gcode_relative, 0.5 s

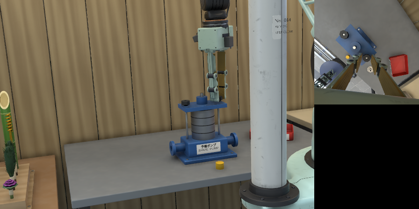R 860 -61 227, 0 0 -100, 63 -77 0, 39. Camera -583 512 536, 95 -23 -21, -24 -97 -6

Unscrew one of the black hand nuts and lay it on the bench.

G91 G1 X0.0 Y0.0 Z0.0 A0.0 B0.0 C-0.9 S18.8
